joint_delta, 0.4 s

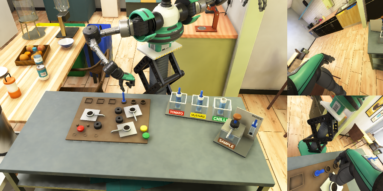R joints 103 129 -108 118 116 -91 -103, 165 -447 126, 2 0 -100, -1 100 0, 20, tips 15 22 124, 15 71 125, 7 43 74, -10 40 66, -21 40 59. L joints 111 86 -62 108 92 -100 22, 380 399 465, 0 0 -100, -100 0 0, 96, tips 15 12 123, 21 -106 124, 4 -106 125, -13 -107 122, -28 -104 102. Torso joints 338. Base. Camera 1083 -1080 985, -59 49 -64, 65 76 -1

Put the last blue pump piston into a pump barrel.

R486522485482486501454499t500500500i500500500m500500500r500500499l500499501 B500500500
